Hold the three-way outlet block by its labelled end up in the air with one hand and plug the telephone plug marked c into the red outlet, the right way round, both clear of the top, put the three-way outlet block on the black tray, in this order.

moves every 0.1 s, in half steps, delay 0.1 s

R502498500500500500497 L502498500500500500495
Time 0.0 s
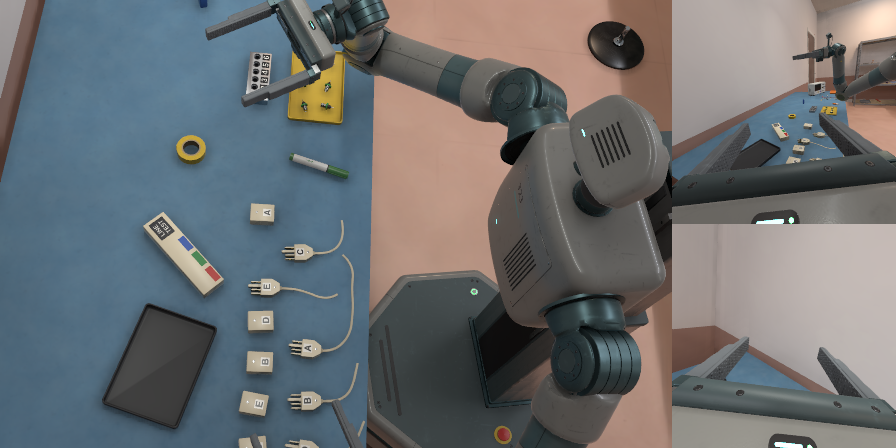C564 R489781451412507453452491587128e565850521 L525823315461507592592495540128e614873266

R497514494506492499500 L496508518495500493500
R490538481514480498496 L487522543488502483495
R481562472523470494500 L481536568481502472500
R477574467527464493497 L479542582478500465495
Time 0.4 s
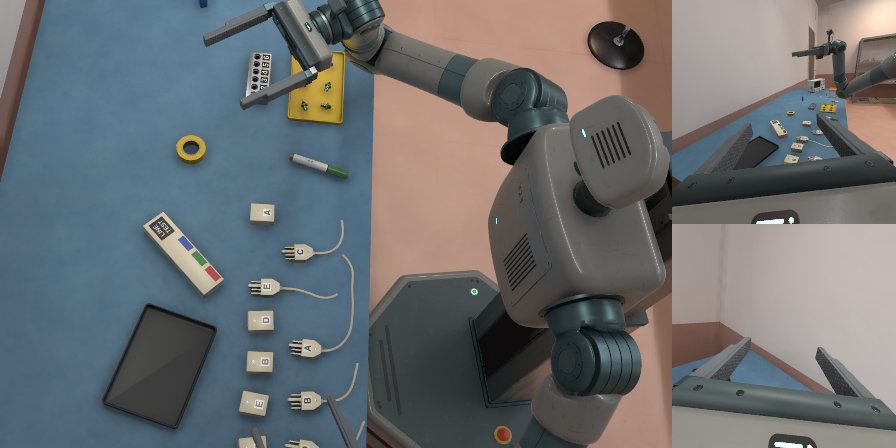C564 R488786449417512446445487582121e567850523 L523825320462515591591490539119e612871265

R475578467529460493500 L481546586476498463500
R477578467529460493497 L485546585476494465496e452472493
R477576467529460493500 L487546585476492465500e448476500
R477576467531460493497 L489544585475488467495
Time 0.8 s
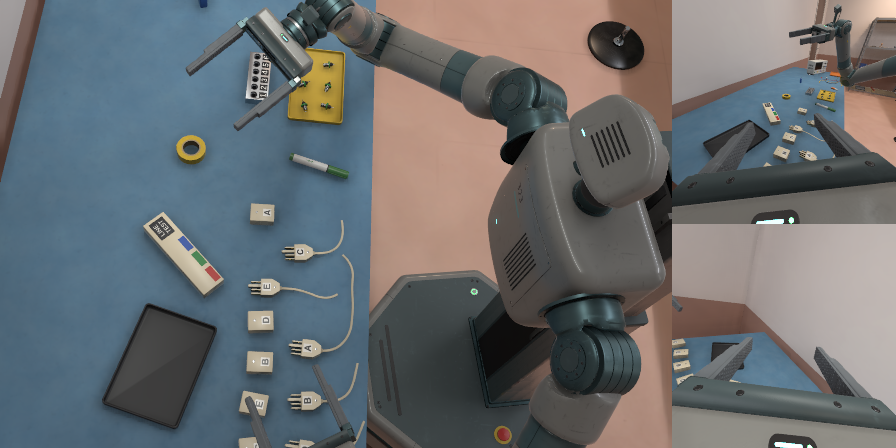C564 R482801442433527431426476562112e568848526 L519834336466537587586476544105e605866263

R477576467531460493500 L491544584473486469500
R479578468531460493496 L493544584473484469496
R481578470529462493500 L497544584473482471500
R481578470529462493497 L499544584475480473495
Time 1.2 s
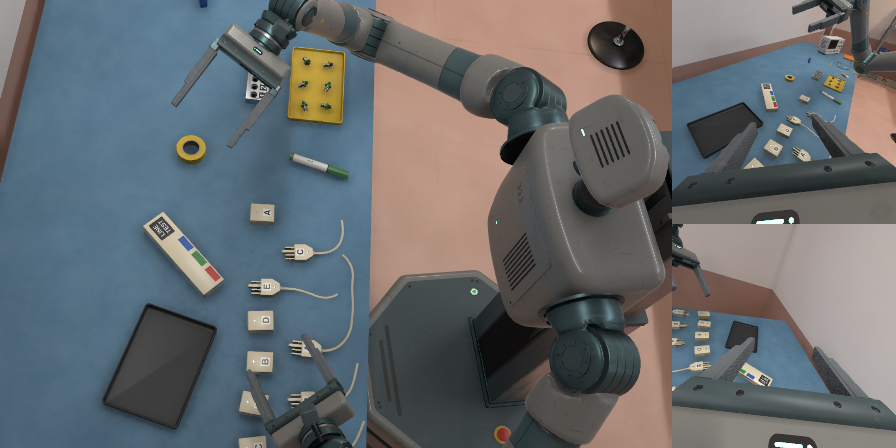C564 R479812438449540424414471542108e563844524 L518841348467553578578469554101e595862265

R479578472529462493500 L503542583475476475500e424492548
R479578472531460493497 L505542583474474477495
R479578472531460493500 L507540583474472477500
R481576472531460493496 L509540583476470481496
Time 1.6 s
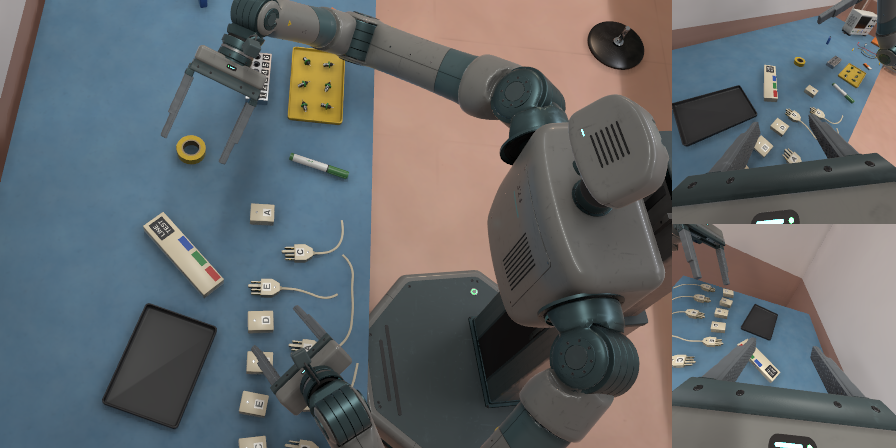C564 R474827433471556423406470514098e555841518 L518849364465570562563469571087e583861274

R481576474531462493500 L513540584476470483500
R479576474531462495497 L517540582475468485495e421484578
R478576476531462495500 L519538583477466487500e418464570
R478576476531462493497 L521538583477464489496e415448565
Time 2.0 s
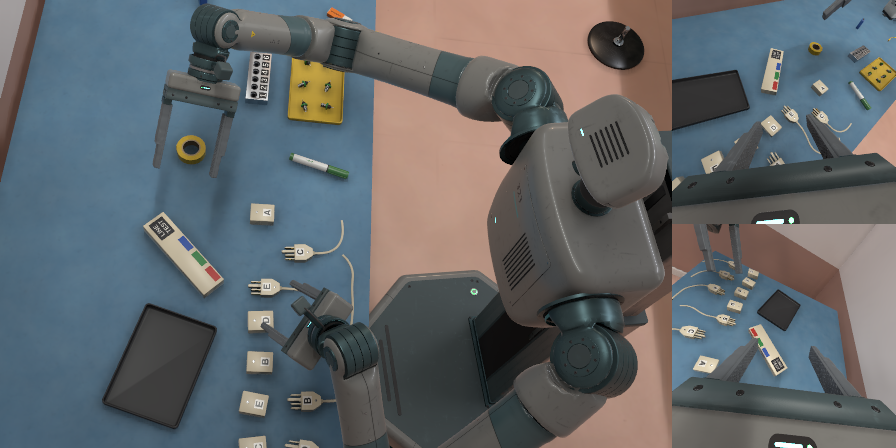C564 R471839429488568428404473491095e545836509 L520855376462579547549474583082e570859287

R478574478531462493500 L523538583479464492500e414442571
R478574478531462493497 L527538583479464494495e415440583
R478574478531462495500 L531536584480464498500e417440598
R476576477531462495496 L533536584480462500496e420438610
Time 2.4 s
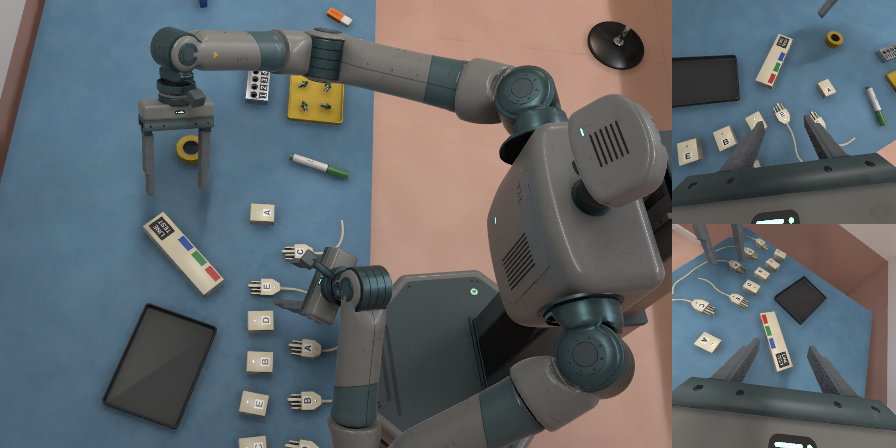C564 R466853425508580441409481463085e536831497 L525863392456586526527485595069e556849300

R476574479533462495500 L535534584481462504500e426440623
R476574479533462495497 L537534584481462506495e437442636
R476572481533462495500 L541534585483462510500e440426642
R476572481531462495500 L545532585485462512500e444402651
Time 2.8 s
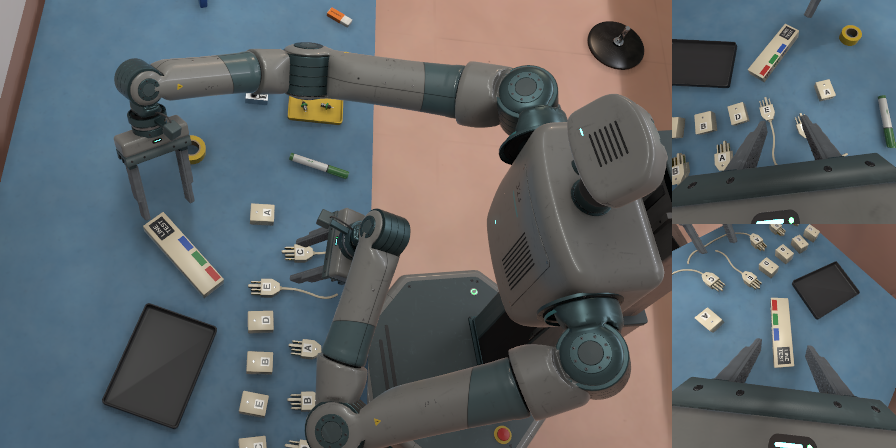C564 R463864422521588456418491444082e527823481 L530868404450586509508495600064e544839322

R481556486526468497500 L539524569489470511500e457408624
R491534491 L524514539493480507500e474436576
L513506513498492502500
hold
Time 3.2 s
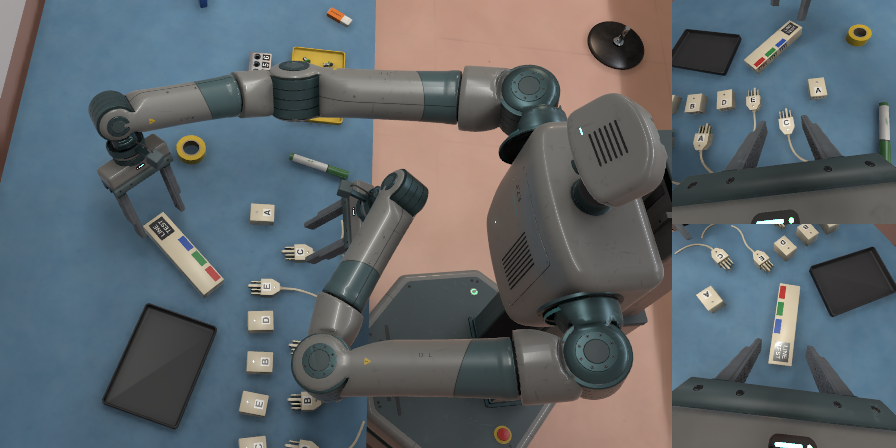C564 R460872421528591470427500432082e523817467 L534872413445583497494500600064e539827339

R502498498
hold
hold
hold
R506496499 L504496498
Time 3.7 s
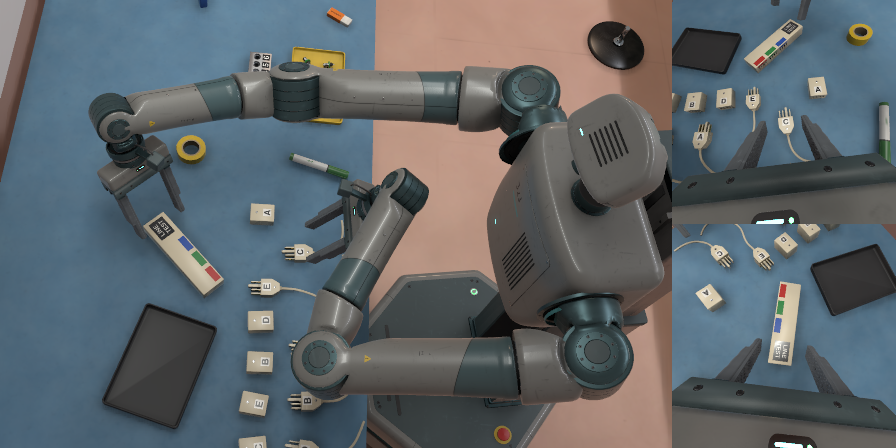C564 R460872421527591470427500432082e523818467 L534872413446584497495500600064e539827338

R506494497
hold
hold
hold
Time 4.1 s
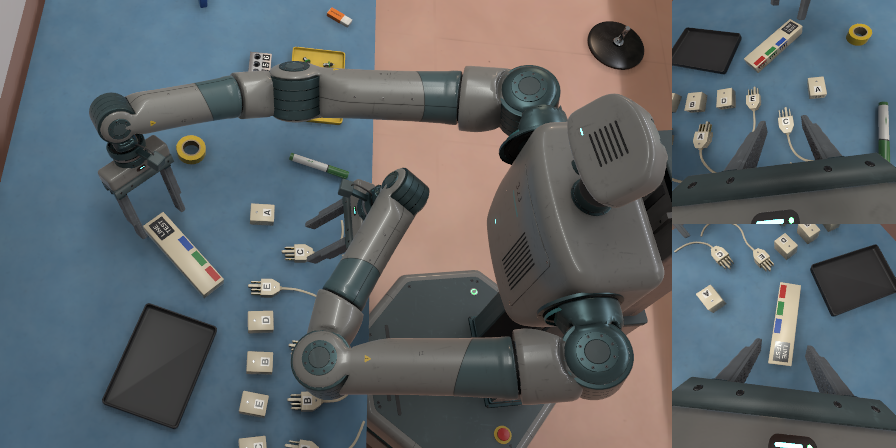C564 R460871420527591470427500432082e523818467 L535872413446584497495500600064e539827338

R508524497500500500497 L498524500500500500497e495482493
R511550495500500500494 L492548501e489464491
R515572494 L488570501500498500497e487452495
R513574493500500500494 L486572500500498500491e486452497
R511560493 L492558501e490460503
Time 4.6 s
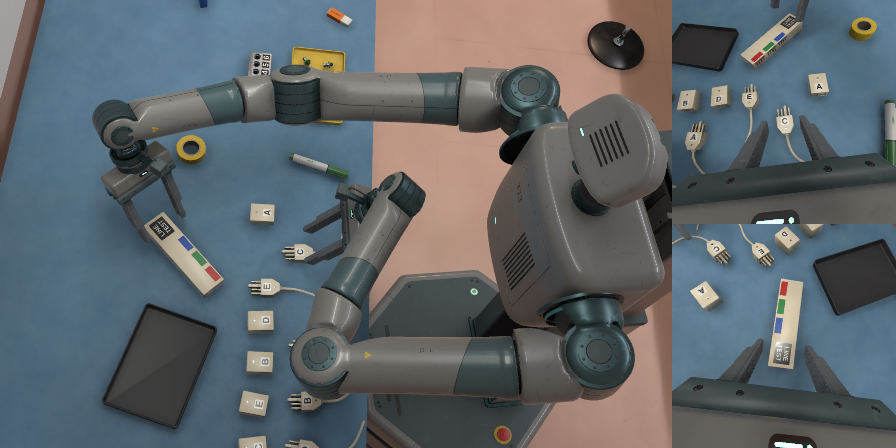C564 R461879420527591470427500432070e524823467 L533879413445584496494500600052e537821339

R509540495 L494538499e494474501
R506520497 L498520498e496482500
L502508498
hold
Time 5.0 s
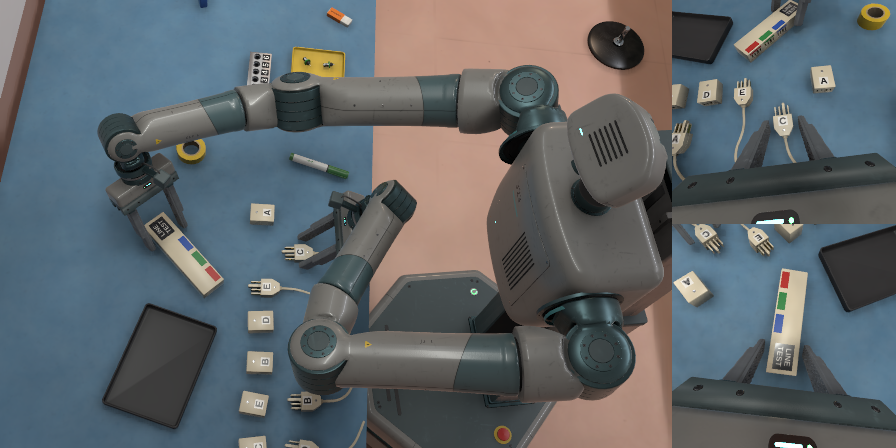C564 R462886419528591470427500432070e525826467 L532886414445584496494500600052e536817339

R504498498500500500460 L502498500500500500460
R504498498500500500460 L502498500500500500460
R504496498500500500460 L502498498500500500460
R504498498500500500490 L502498498
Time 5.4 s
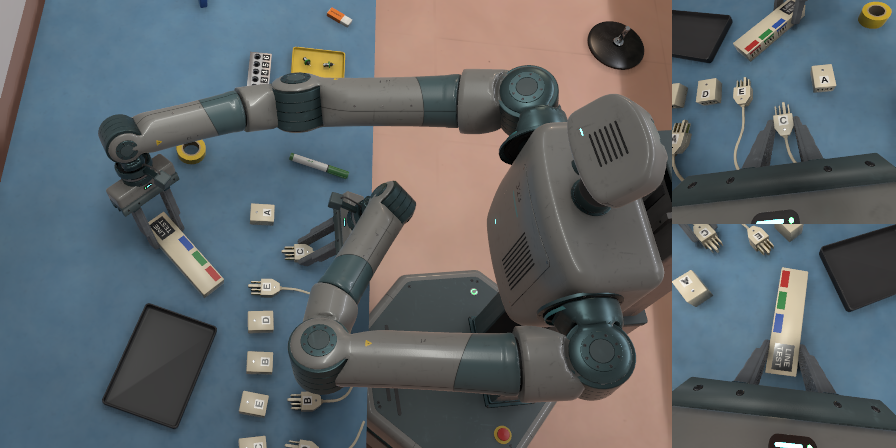C564 R462887419528591470427500432051e525826467 L532886414446584496494500600034e536817339

R504498498500500500490
R504498498500500500490
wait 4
R504464498 L500464496e492452501
R506430497498502500500 L499432492e486414499
R509402491496506502500 L494404483498500502500e484376498
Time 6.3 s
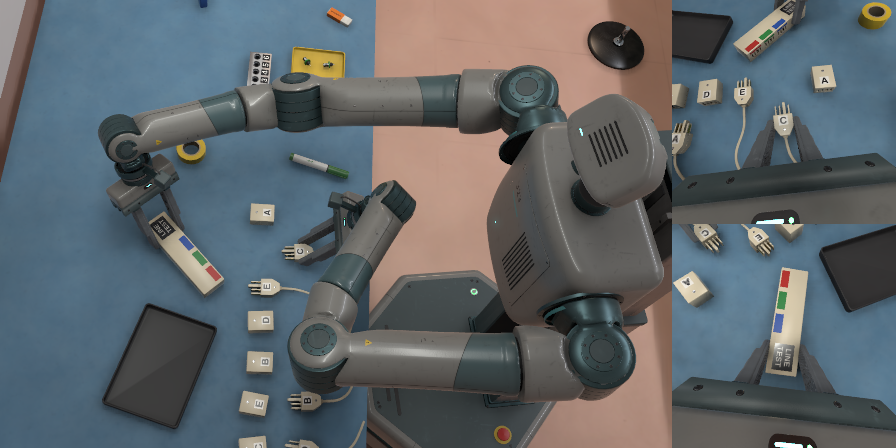C564 R462883419528591470427500432051e525824468 L531882413445584496494500600034e535811340

R515398488494512503500 L493402473496498504500
R520404478492516503500e505482547 L482404458493498507500e492378481
R525410475488522503500 L476408443491496509500e501370474
R530416465483528504500 L466412426487496511500e506372462
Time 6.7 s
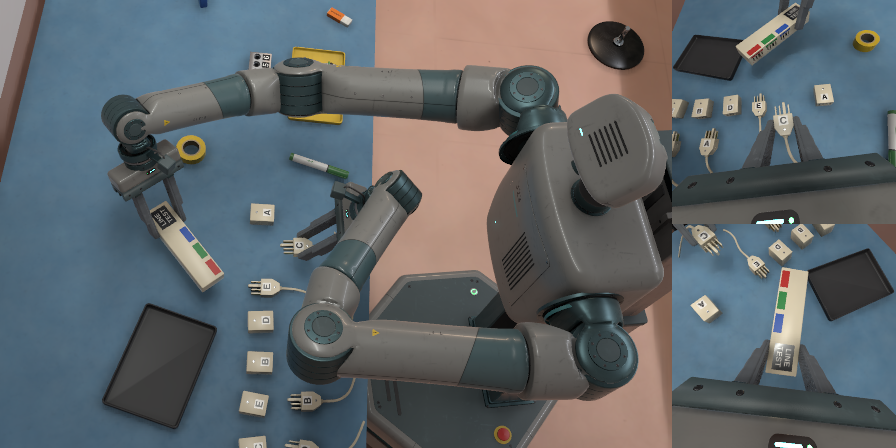C564 R465866416522591463420495440051e525822476 L528865406442581493493504600034e534791338

R537420460481532506500 L463418414485496512500e510400449
R539424456481536506500 L458420405484496514500e513420435
R541426456479538506500 L454422401484494514500e519410436
R539428454479540506500 L453422398484494516500e527396440
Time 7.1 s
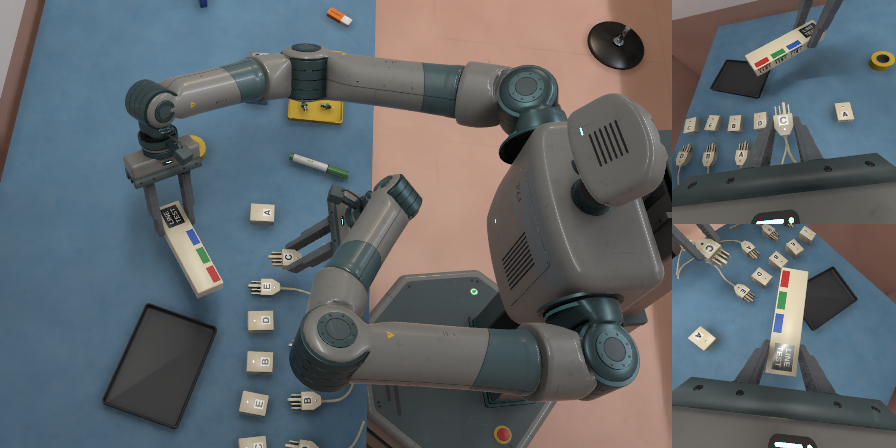C564 R470855410510588453411487456051e529826486 L522854393437576486490510599034e536775328

R539428456477538508500 L452424400482494514500e530402443
R537432460479536508500 L454430409484496514500e529426439
R534438463481532506500 L452436418487496511500e527448439
R527450469485526504500 L451446434489496509500e522462446
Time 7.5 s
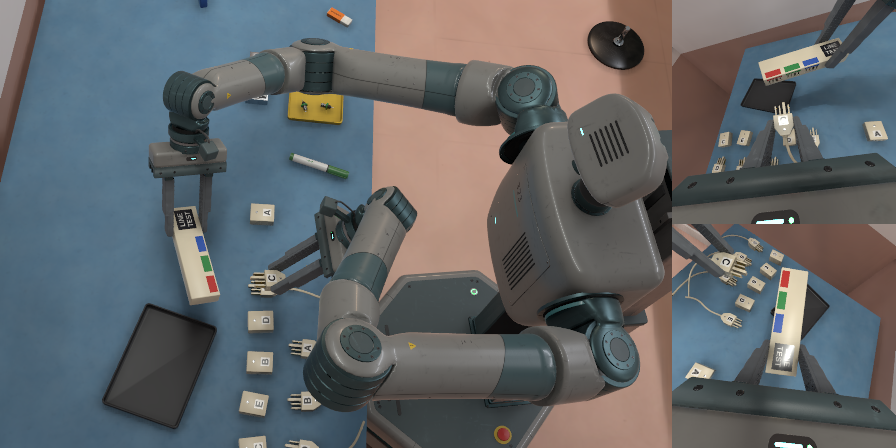C564 R476843403494581442404478480051e533830492 L512841377431569477486519597034e540761318

R523460474488520503500 L449456450491496507500e517474456
R516470484492514503500 L447468466e514484467
R511480489494510501500 L450474481
L463484490
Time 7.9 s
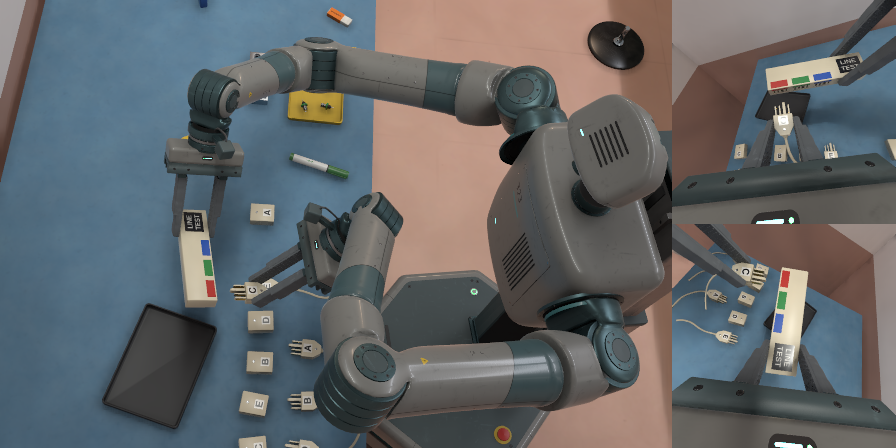C564 R478839400488578439404476489051e535832494 L504836372430567474485521596034e543757313

hold
hold
hold
L504498498500500502500
hold
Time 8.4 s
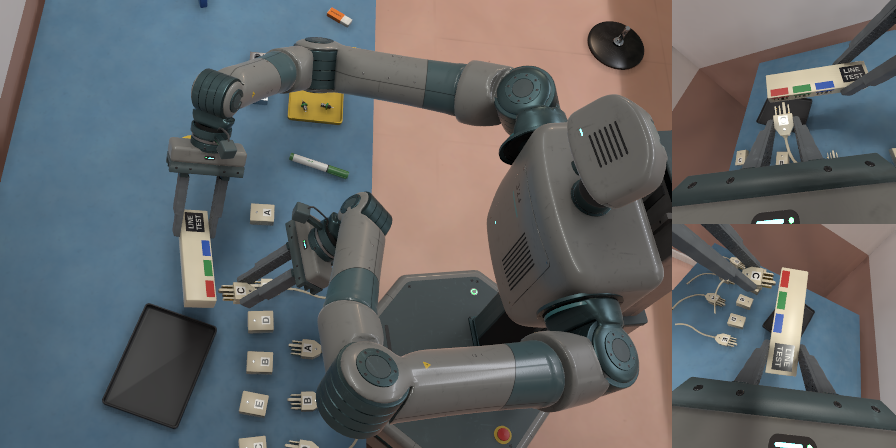C564 R478839400487578439403476490051e535832494 L502836371430567474485521596034e543757312

hold
L502498498
L500498498
L498496498
L494494497
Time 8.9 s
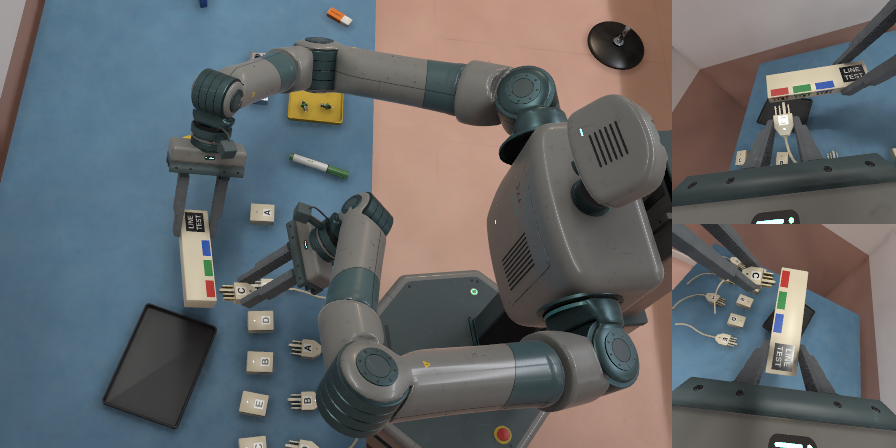C564 R478839400487578439403476490051e535832494 L502836371430566474484521596034e543757312

L488494497
L482492496
L478492496
L480492496
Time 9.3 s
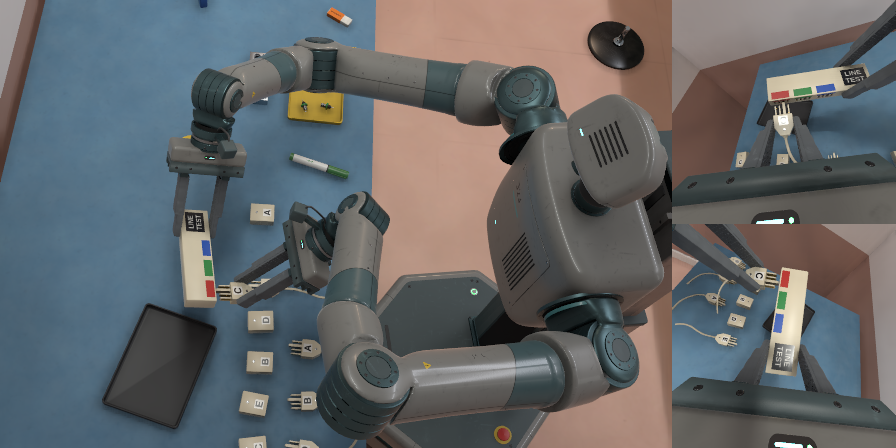C564 R478839400487578439403476490051e535832494 L499835371430566474484522596034e543757311

hold
L496496498500500500500
hold
hold
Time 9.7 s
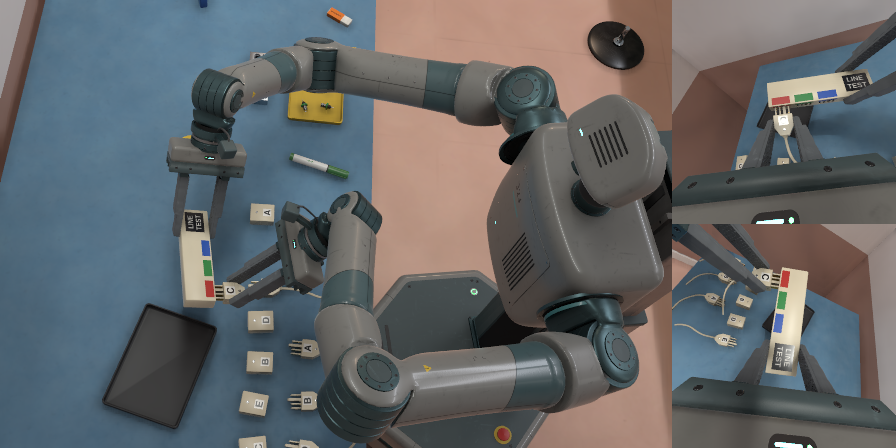C564 R478839400487578439403476490051e535832494 L497834371430566474485522596034e543757310

R506498499500494502500 L498496498
R510498501502490502500 L494496497500500502500
R514500501502486502500 L490494497
R518500502504482502500 L486494497500502504500
R518502500504480502500 L485492494498506502500
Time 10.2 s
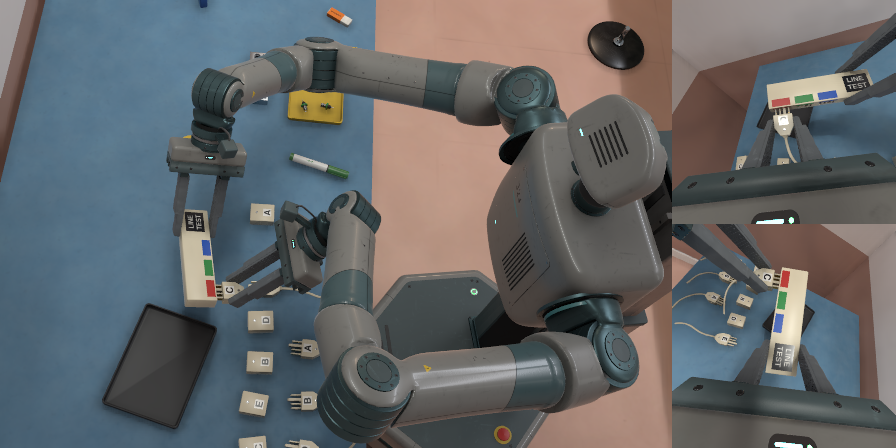C564 R479839400487578439404475489051e535832495 L497834371430567474485522596034e544757310

R516502500504480504500 L485492492498510502500
R514502500504480504500 L485492492496514500500
R514500500506478505500 L485492492496514500500
R514500498 L487494495498506502500
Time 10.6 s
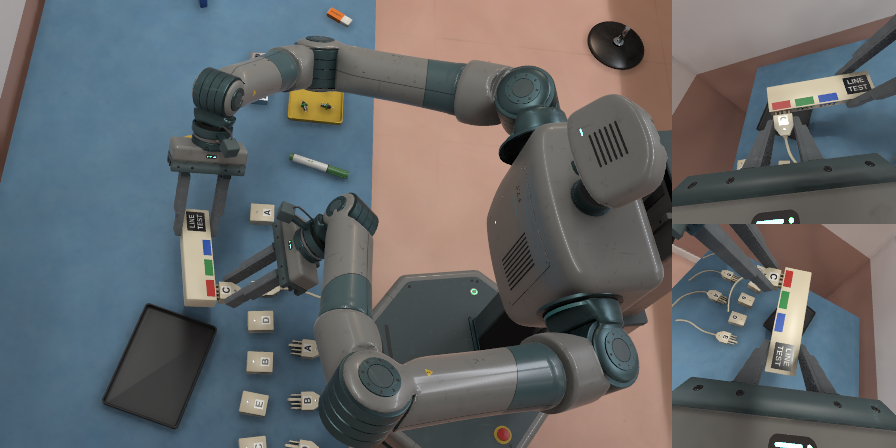C564 R479839401487578439404474487053e535832495 L495834370430567477489523597034e544756307

L488494499502496504500
L490496501501488506500e492502519
L490496503503486506500
L490496499501494506500
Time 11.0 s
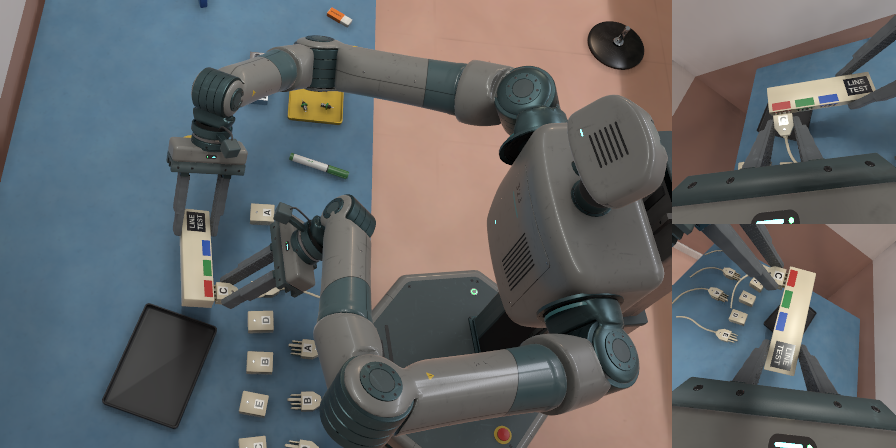C564 R479839401488579439405473484054e535831495 L494833370430567475487522597034e544756309

L490494495500504504500
L489494491498512502500
L491494493496514500500
R517500496502482500500 L490494495498506502500
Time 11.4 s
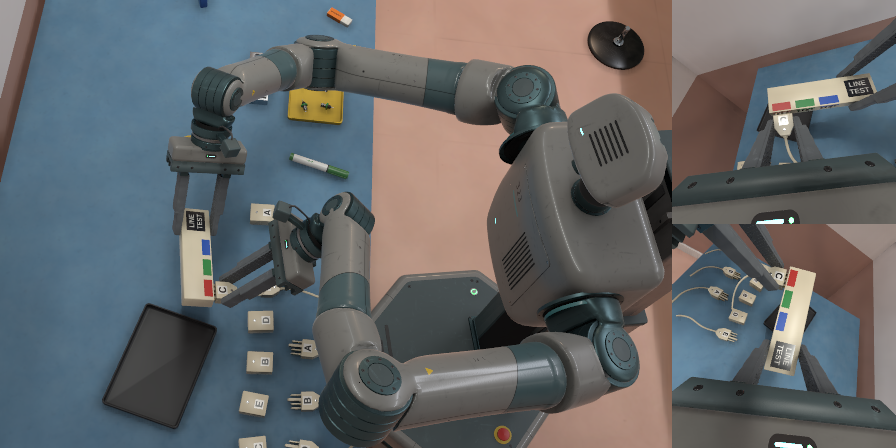C564 R479839401488579439405473485054e535831495 L494833370429567477489523597034e545756307

L490496499502496504500
R514500498 L490496501503490506500
L490496501503486506500
L492496499502494504500
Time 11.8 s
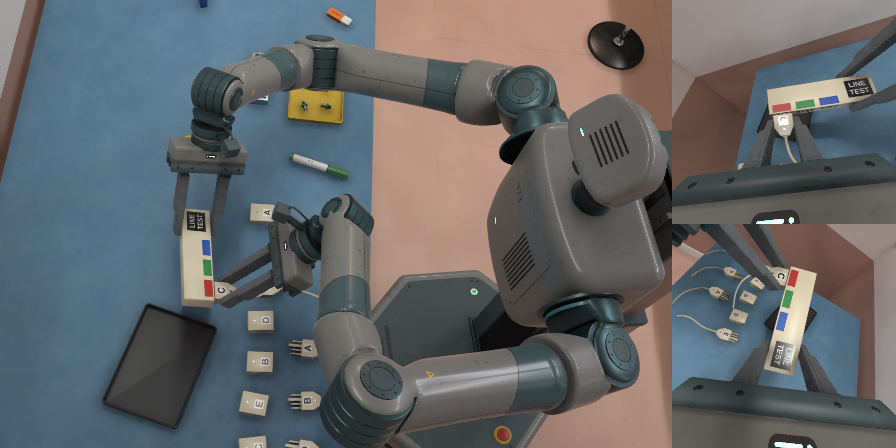C564 R479839401489579439405473483054e535831495 L493833370430567476487522597034e544757309

L492494495500502502500
L493494493498510500500
L493494493496514500500
L492496495498508502500
